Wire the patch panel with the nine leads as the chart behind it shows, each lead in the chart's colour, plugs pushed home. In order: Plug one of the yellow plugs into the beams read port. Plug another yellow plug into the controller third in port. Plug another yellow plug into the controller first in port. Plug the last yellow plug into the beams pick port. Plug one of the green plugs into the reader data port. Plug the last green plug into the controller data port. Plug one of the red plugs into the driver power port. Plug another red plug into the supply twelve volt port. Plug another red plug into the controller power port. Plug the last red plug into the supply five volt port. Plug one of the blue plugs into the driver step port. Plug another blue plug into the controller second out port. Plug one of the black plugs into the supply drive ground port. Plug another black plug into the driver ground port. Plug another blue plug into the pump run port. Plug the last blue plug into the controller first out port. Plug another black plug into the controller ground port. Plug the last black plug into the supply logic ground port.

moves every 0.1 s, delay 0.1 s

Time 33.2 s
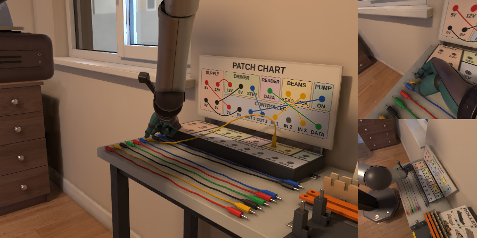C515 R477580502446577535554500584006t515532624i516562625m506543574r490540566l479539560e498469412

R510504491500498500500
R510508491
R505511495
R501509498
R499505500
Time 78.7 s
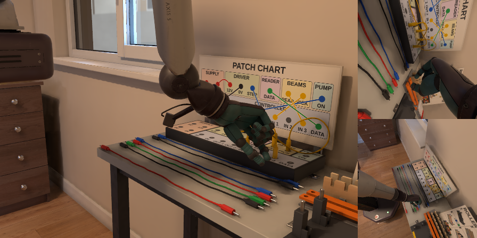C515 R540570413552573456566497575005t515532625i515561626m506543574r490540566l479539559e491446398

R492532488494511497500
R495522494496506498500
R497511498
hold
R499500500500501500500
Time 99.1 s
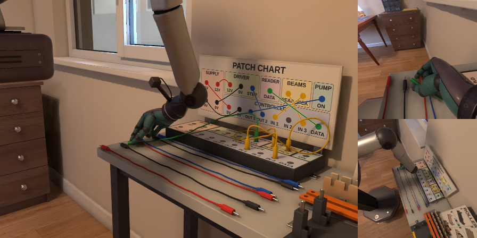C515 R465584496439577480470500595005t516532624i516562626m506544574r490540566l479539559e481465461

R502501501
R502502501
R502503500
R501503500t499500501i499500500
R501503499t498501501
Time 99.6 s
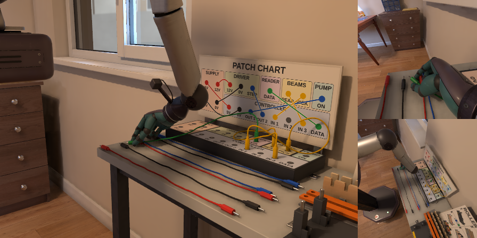C515 R466584496439576480470500595006t517532624i516561626m506544574r490540566l479539559e481466461

Rt498504500i500495500
Rt498506499
Rt498507499i500495500
Rt498504499i500496499
Rt499508498i501492497m500500498r500501498l500500499
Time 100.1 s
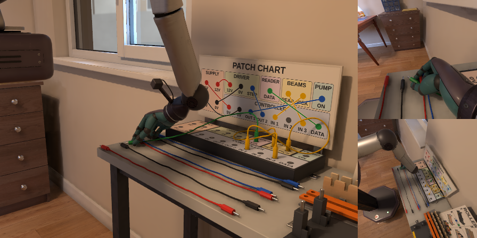C515 R466584497439576481470500595002t517534625i516558626m506544574r490540566l479539559e481466461

Rt499512496i501488495m500500497r500500497l500500497
R500497498501502498500m500500497l501500497
R501486499503505495500t499513496i502488496m500500497r500500497
R503477500506509491500i502488496m500500497r500500497l501501498
R505474501508512489500t501508497i501491497m500500497l500500498
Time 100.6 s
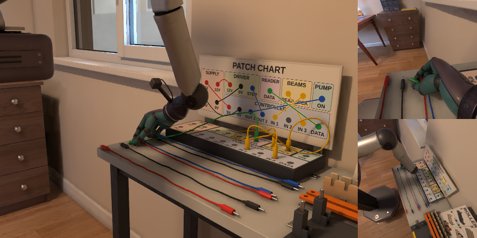C515 R467582497441579485473499596000t515535624i517557626m506544570r490540563l479540556e482460458

R507479502509515488500t502505499i500494498m500500497r500500497l500500498e508468470
R509484503510516489500m500500497r500501498l500501498
R511487504511518491500
R513489504511518492500t502507498m500500499r500502499
R514491505511519494500
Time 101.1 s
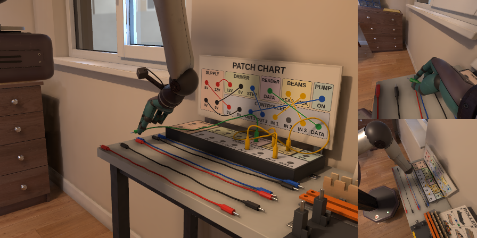C515 R471575499452588507493488599002t515534625i516557626m506544566r490541559l478541553e485451447

R515492505511519496500
R516493506511520498500
R517494506511521500500
R518496507510521502500
R519498506509521504500t503507498m500500501l500499501
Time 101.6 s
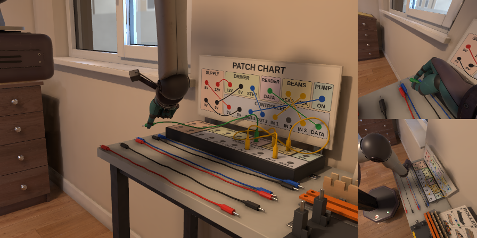C515 R479571503464586537525471592001t516535625i516557626m506544566r490542559l479541553e493454430

R519499506508521505500t503506498
R519499506507521506500
R519501506506520508500
R519502505505520510500
R518507504503519510500
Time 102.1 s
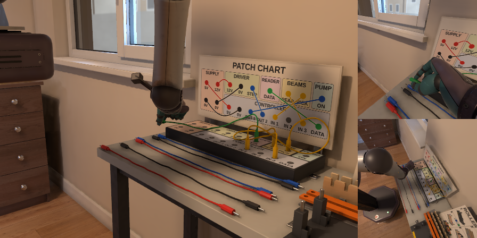C515 R487571507471579554552465578001t517535624i516558626m506544567r490542559l478540554e495460424

R515512503501517510500
R510513502500512508500
R505508501t500506499
hold
hold
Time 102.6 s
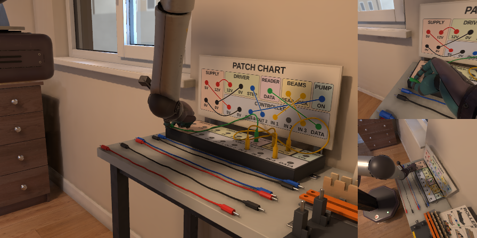C515 R493575509473574562572473563002t517534625i516558626m506544567r490542559l478540554e497466423

hold
R499502499i501495498r500500501
R499504499t501505499
R499506499m500500501
R499505499
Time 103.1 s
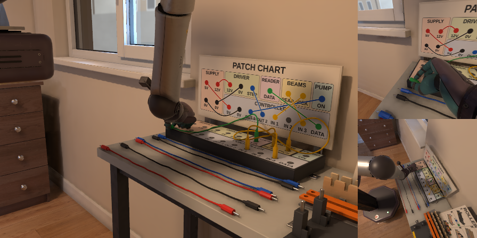C515 R493576509473574562572473563002t517534625i516558625m506544567r490542560l478540554e497467423

R499504499t500505498i500495499r500499501l501500501
Rt499504499i500496499m500500501
Rt498502499r500499501l500500501
Rm500500502r500500501l500500501
Ri501496499r500500502l500500502
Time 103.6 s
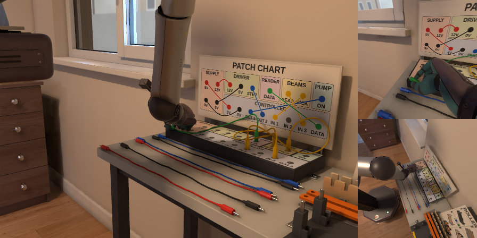C515 R494576509474573563572472563002t518535624i516558626m506544569r490541561l479540556e497468423

R500501498500501499500t498504499i501495499m500500502
R503494492500504495500t499508498i502490497m500499500
R508486485500508491500t499512497i502487496m500500497r500500497l500500498
R513480480500511486500
R515479478499513484500t501509497i501491497m500500497l501501498
R516480478497513482500t502510497i501490497m500500497r500501497l501501498
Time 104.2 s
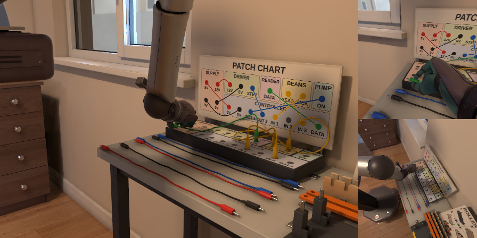C515 R497573505486575564574465557000t516535625i517557626m507544568r490541560l478540555e497465422

R517480478496514482500t502511497i501489496m500500497l501501498
R517481478495513482500t502512496i502488495m500500497r500501497l500500498
R518481478494513483500m500501498l500500498
R519481479493513483500i502488496r499501498l500501498
R520481479492514484500m500501499l500501499
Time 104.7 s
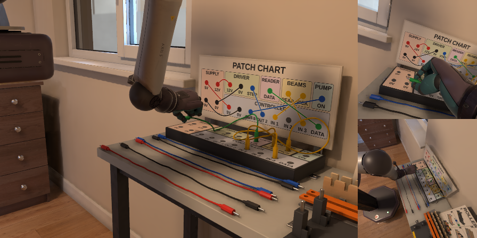C515 R506564495519578559573448545000t516535624i516557625m507544564r490542557l479541552e495458423

R521481479490514484500
R522481479489514485500
R523480479488513486500
R524481478487513487500
R525480478486513488500e493483504
